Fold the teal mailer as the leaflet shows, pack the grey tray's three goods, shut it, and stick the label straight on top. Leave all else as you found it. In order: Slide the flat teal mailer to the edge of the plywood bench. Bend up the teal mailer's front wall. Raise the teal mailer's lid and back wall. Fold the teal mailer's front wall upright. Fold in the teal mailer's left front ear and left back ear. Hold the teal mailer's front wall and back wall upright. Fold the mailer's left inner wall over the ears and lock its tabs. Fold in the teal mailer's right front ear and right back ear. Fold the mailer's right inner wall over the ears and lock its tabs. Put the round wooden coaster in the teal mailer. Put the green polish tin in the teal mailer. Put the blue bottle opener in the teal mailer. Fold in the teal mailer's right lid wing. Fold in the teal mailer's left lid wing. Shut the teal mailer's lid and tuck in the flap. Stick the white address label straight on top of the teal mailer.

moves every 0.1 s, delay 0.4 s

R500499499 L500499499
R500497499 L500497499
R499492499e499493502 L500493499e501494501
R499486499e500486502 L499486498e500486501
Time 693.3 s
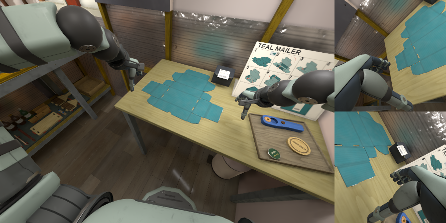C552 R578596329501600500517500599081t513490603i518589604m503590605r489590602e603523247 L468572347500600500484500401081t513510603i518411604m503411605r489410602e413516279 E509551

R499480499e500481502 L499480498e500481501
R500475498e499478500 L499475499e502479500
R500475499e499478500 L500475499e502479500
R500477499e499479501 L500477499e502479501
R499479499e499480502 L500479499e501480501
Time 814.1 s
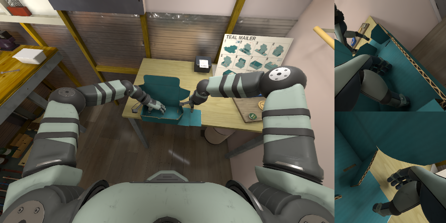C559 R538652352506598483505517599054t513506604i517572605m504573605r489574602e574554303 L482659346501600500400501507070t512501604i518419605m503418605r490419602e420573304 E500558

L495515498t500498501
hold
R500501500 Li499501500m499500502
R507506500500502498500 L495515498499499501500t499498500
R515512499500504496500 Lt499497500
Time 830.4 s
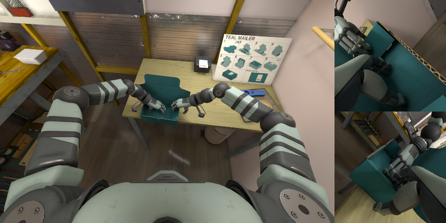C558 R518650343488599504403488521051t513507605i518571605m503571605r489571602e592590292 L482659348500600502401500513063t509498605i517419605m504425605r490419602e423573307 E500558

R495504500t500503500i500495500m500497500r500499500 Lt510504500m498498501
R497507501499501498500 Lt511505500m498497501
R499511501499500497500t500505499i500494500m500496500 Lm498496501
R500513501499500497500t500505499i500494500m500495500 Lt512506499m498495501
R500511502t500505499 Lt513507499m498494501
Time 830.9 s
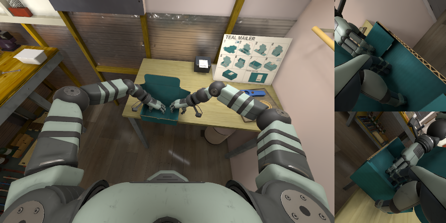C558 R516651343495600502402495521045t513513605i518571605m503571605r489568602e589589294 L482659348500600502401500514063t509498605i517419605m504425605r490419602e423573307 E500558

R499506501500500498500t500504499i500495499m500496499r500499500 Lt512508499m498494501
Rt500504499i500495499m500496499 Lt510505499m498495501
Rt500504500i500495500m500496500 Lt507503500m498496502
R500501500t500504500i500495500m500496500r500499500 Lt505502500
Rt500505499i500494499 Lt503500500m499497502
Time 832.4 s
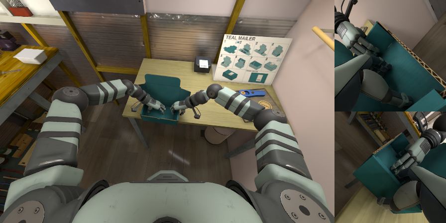C558 R516656343494600502402494521029t512521604i518563605m503563605r489561603e590591294 L481659348501600502401501513073t518504604i517419605m502418605r490419602e423573306 E500558

Rt500504500i500499500m500499500 Lt491495500
Ri500499500r500499500 Lt491494500m502501502
Rt500504500i500499500m500499500r500499500 Lt491494500
Rt500503500r500499500
Rt500503500i500499500r500499500 Lm501502502
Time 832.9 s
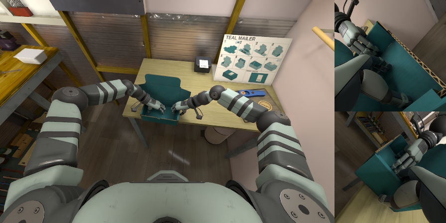C558 R518656343493600502402493521026t513527604i518565606m503566606r489565602e591591293 L481659348501600502401501512072t516503604i517419605m502417605r490419602e422574306 E500558

R502501500500501500500t500503500
Rt500503500 Lt496495501
R501501501 Lt498495501
R501501501500500500500t501511496i499492499m500495499r500497499 Lt500496501m501502501
Rt503523489i499484497m500491498r500495499 Lt502496501
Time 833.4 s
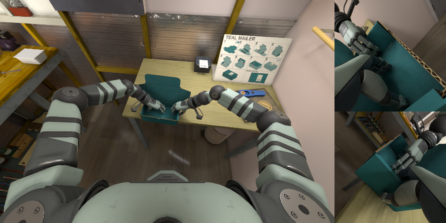C558 R518656342493600502402492521023t513531605i518566606m503566606r489566603e591591293 L481659348501600502401501512071t510502604i517419605m503418605r490419602e422574306 E500558

Rt504531481i499478494m500487496r500494499 Lt503496501
Rt504529483 Lt504496501
Rr501494499 Lt505496501
Rm501488497r501494499 Lt506496501
Lt506496501
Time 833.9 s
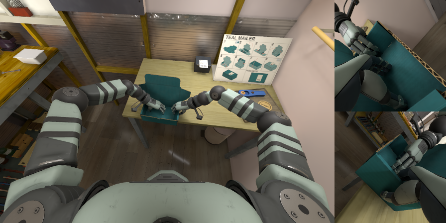C558 R518656342492600503403492521019t513534604i517565605m503566606r489566602e591591293 L481659348501600502401501513070t507502604i517419605m504419605r490419602e422574306 E500558

Lt507496501m500502502
Lt508496501
Lt509496501
hold
Lt510496501
Lm499502501
Lt511496501
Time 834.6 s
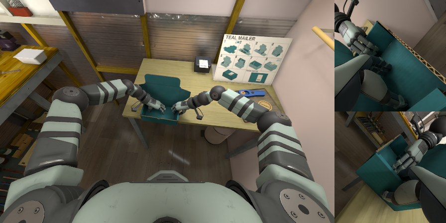C559 R518656342492600503403492521018t513534604i517564605m503565605r490565602e591591292 L481659348501600502401501513070t509502604i517419605m504419605r490419602e423573306 E500558

Lt512496501
hold
Lt513495501
Lm498502502
Lt513495501
hold
Lt510495501
Ri500482496m500491498r500495499
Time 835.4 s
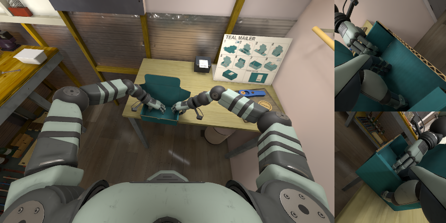C559 R518656342492600503403492521017t513535604i517564605m503565605r490565602e591591292 L481659348501600502401500514070t511502604i517419605m504419605r490419602e423573306 E500558

Lt506495501
Lt504495500
Lt502495500
Lt501495500m499501501
Lt500496501
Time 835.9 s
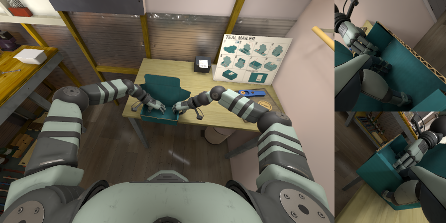C558 R518656342492600503403492521013t513536603i517561605m503562605r490562602e591591293 L481659348501600502401500514070t518502605i517419605m503420605r490419602e423573307 E500558

Lt500496501m500501502
Lt499496501
Lt498496501
L495515496t497497500i500502500m500502501
R499502501 L494503496t496495500i500505500m501505500r500504500
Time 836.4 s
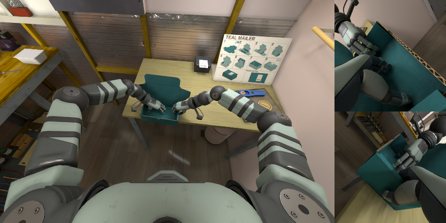C558 R518656342492600503403492521013t513536603i518560605m503561605r490562602e591591293 L481659348501600502401500513070t517502604i517419605m503420605r490419602e423573307 E500558

R499505501 L492487496t496493500i500508500m501508500r500507500
R499506500e497506499 L493468496499497501500t498491500i500510500m501512500r500510500
R500508497 L493455495500495500500t499490500i500511500m500511500r500510500
L493457493500490500500t500491500i500511500m500511500r500511500
R501506498 L493465493500485500500t500491500i500511500m500511500r500511500e474486486
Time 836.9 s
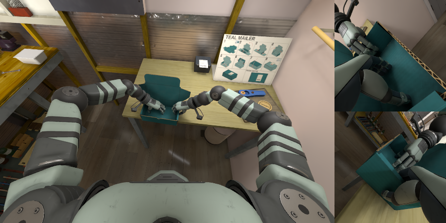C559 R518656342492600503403492521012t513536603i518560605m503561605r490562601e591591292 L480658347500600500401500513064t514498605i517423605m503421605r490422602e420571305 E500558

L497474494499483499500t500491500i500511500m500511500r500511500e480493488
L503481496498483498500t500490500i501505500m500505500r500506500e487498492
R508506500 L510489498497483498500i501505500m500505500r500506500
R517506503499499499500 L515496498496483497500t500495499i500504500m500504500r500505500
R524506506 L518498500495483496500t500496499i500502500m500502500
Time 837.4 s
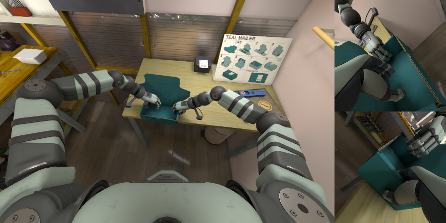C559 R518656343491600503403491521012t513536603i518560605m503561604r490561601e591592292 L477639344499600501400499497036t513486605i517438605m503438605r490437603e410561300 E500558

R527506506t503525485r500496500 L520499500495483496500t501483494i499509497m500505498
R527506506500499499500 L520500499496483497500t500499500i500501500m500501500
R527506506 L520500500496483497500t500496499i500503499m500503499
R527506506499500498500 L520499500496484496500t499507502i500496501m500499500r500499500
R527506506499500498500 L520499500496484496500m500499500
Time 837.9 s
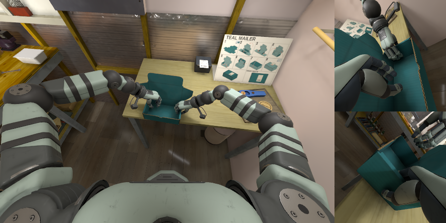C559 R524656344491600503402491520012t513537603i518561605m503561605r490562601e594590291 L484634343506600494408503462015t513474604i518447605m503446605r490447603e407563298 E500558

R527506506499499498500e499498500 L519500500495483496500e509509505
R526506506e497500502 L519500500495483496500
R525506505t502524486r500495499 L519500499496483497500r500501500
R524506505499500498500 L520499499496483497500
R518506502 L519500499496483497500
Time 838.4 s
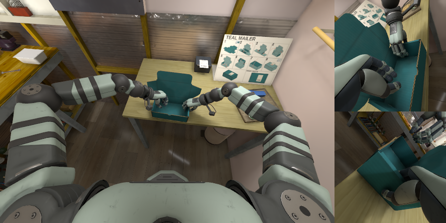C559 R535656348491600503402491518012t513537603i518561605m503561605r489561602e595588290 L494634343515598490423505437012t513472604i517448605m503448605r490447603e410565300 E500558

L519499499496483496500
R504506498499500499500 L517499499496486492500
L515499499496490488500
L512500498497492485500
L512500498498492484500e492523495
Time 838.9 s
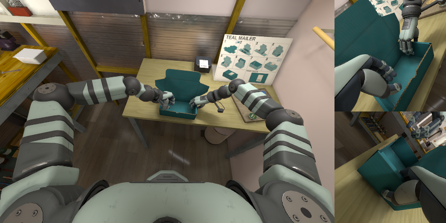C559 R546656352491600503402491517012t513537603i518561605m503561605r489561602e595586291 L505633343526596488450503413014t512474604i517447605m503447605r490447603e419567304 E500558

L513499498498491484500e494524495
L513499498497492485500e496523495
L513499498497492484500e497521495
L513500498497492484500e498523494
L513500497498492484500e500524494
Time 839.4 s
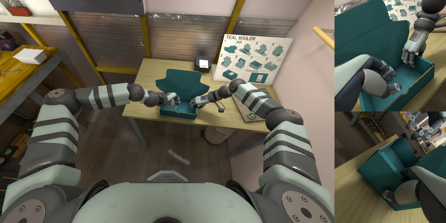C559 R546656352491600503402491516012t513537603i518561605m503561605r489561602e595586291 L513633342548587489467506406014t512474604i517447605m503447605r490447603e417575303 E500558

L513500497498491484500
L513500497497491484500
Rt501524487i500483495 L514500498497492484500
L514500498498492485500
L514500497498492485500
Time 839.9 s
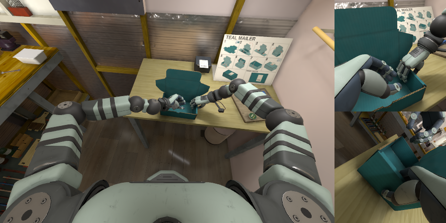C559 R546656352491600503402491516012t513537603i518561605m503561604r489561602e595586291 L521632341573568494485508402014t512474604i517447605m503447605r490447603e416587300 E500558

L514501497497492484500
L514501497497492484500
L516502498498493488500e519523492
L518504499499496494500e521517496
L519505499
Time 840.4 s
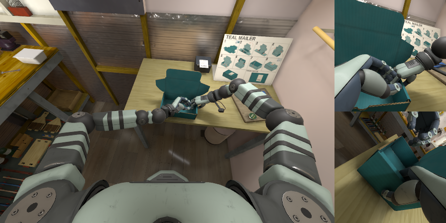C559 R546656352491600503402491517011t513537603i518560605m503561604r489561602e595586291 L530631340591541505504504400014t512474604i517447605m503447605r490447603e421602296 E500558

L519506499
L513504500
hold
hold
hold
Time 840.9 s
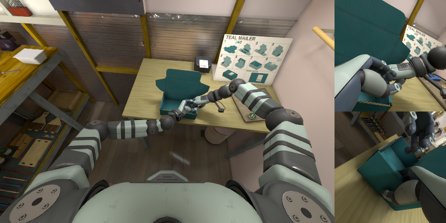C559 R546656352491600503402491517011t513537603i518560605m503561604r489561602e595586291 L539633340595528512512500401014t512474604i517447605m503447605r490447603e429609295 E500558

L499500499
Rt500520489i499486496m500494498
R502507497499500497500t500509497i500494499m500498500r500498500
R501508498499500496500t500499500i501500500m500500501r500501500
R501508498499500495500i500501500m500501500 L500500500
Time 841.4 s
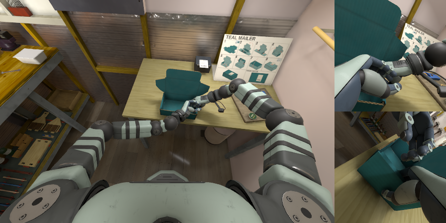C559 R546656352491600503402491517011t513537603i518560605m503561604r489561602e595586291 L542634340595528512512500401014t512474604i517447605m503447605r490447603e433610295 E500558

R501507498499500495500t500499500r500501500
hold
R500501497i500499500
hold
Rt500502499i500498500
Rt500499500i499499500m500500501
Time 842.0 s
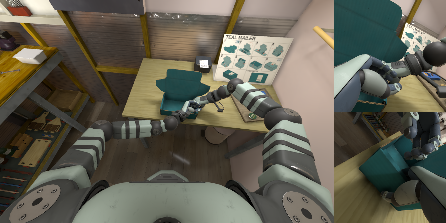C559 R547658351497600502401496516016t513534604i518563605m503563605r489563602e594585291 L542634339595528512512500401014t512474604i517447605m503447605r490447603e432610294 E500558

Rt501511496i499492499m500496500r500496500
Rt503523488i499485496m501492498
Rt504528484i499481495m501490497r501495499
Rr501495499
Rr501495499
Rt503520488i500484495m500494498
hold
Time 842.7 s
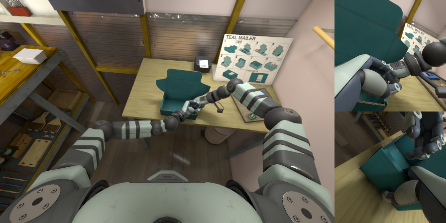C559 R547658351497600502401497516012t513536603i518561605m503561605r489561602e594585291 L542634339595528512512500401014t512474604i517447605m503447605r490447603e432610294 E500558

Rm500493498
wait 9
Rt503520489i499484495m500493498r500496499
hold
hold
hold
hold
Rt503521488i500483495m500492497
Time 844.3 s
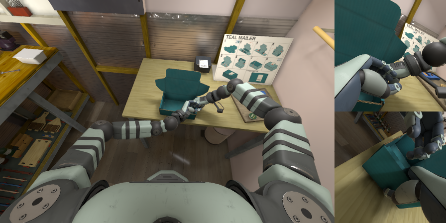C559 R547658351497600502401497516004t513541601i517557604m504558604r490558601e594585291 L542634339595528512512500401014t512474604i517447605m503447605r490447603e432610294 E500558

R499498497
hold
R499498497
hold
hold
L499504500501504499500r500502500
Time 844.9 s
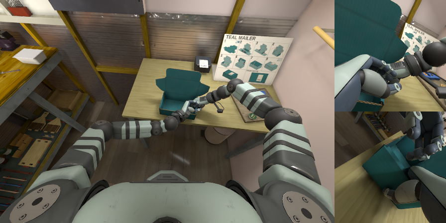C559 R547658351497600502401497516004t513541602i518557605m504557604r490557601e594585291 L542634339595528512512500401014t512474604i517447605m503447605r490447603e432610294 E500558

Rt501517490i499485495m500493497 L499508501500508499500t500497500i500503500m500504500r500505500
Rt501515493i499487496m500494498r500498500 L498509500500506500500t500496500r500506500
Rt500513494i500488497m500495498 L499508499i500504500m500504500r500506500
Rt500512495i500489497 L500508498500501500500t500496500i500504500m500504500r500506499
Rt500511494i500490497m500496498 L500507498i500504500m500504500
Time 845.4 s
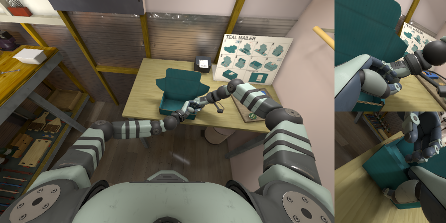C559 R547658350497600501401497516004t513541602i518557605m503557604r490557601e594585291 L542636340596528506506500400013t512474604i517448605m503448605r490449603e432610295 E500558

Rt500512494m500495498 L499509498t500497500i500504500m500504500
Rt500512495 L499512498t500496500i500504500m500505500
Rt500511496m500496499 L499515497i500504500r499501500
L498517496t500496500
L498518496t500498499
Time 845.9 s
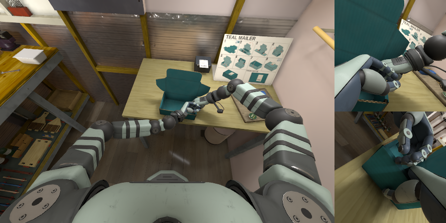C559 R547658350497600502401497516005t513540602i518557605m503557604r490557602e594585291 L542638340596527504504501400002t512469604i517453605m503454605r490456602e432610294 E500558

Lt501491497i500506498m500503499
Rt501513494 Lt501490497
Lt501497499i500503499m500501500
Lt501497499
L499519495
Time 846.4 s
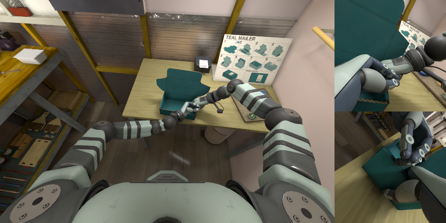C559 R547658351497600502401497516005t512539603i518556605m503556604r490556602e594586292 L542639341597525505504502400000t512465604i518457605m503459605r491458601e434611295 E500558

L499521495
L498523495
L498525495
hold
hold
L498525495
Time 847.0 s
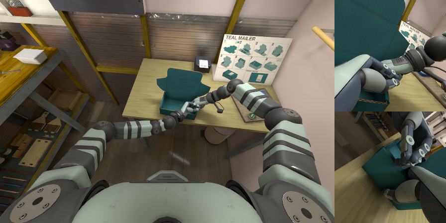C559 R547658351498600502401497517005t512539603i518556605m503556604r490556602e594586292 L543639342597524505504502400000t512465604i518457606m503459605r491459601e434611295 E500558

Rt501509496i500493499 L498523495
Rt500503499i500498500m500499500r500499500 L498512495t500505501i500494501m500492501r499490503e497503497
Rt500499500i500501500m500501500r500501500 L498498495t500521502i500482502m499479502r498480503e493498500
L495485496498500504500t500528501i500468500m499468500r498472502
Ri500501500m500501500r500502500 L490475499499500504500t500526499i500477499m500474499r499471499
